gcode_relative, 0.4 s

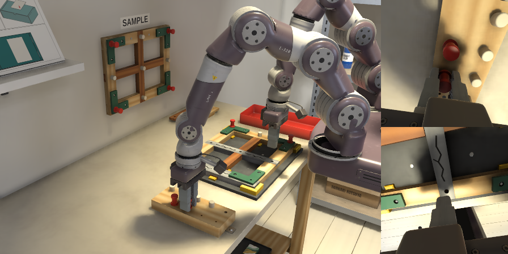R 287 30 86, 1 1 -100, 0 -100 -1, 0. L 360 412 39, -1 0 -100, 0 -100 0, 19. Base. Camera -126 1135 647, 51 -76 -40, -83 -56 2

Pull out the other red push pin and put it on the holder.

T2 G91 G1 X0.0 Y0.2 Z-6.1 A0.0 B0.0 C0.0 S0.3
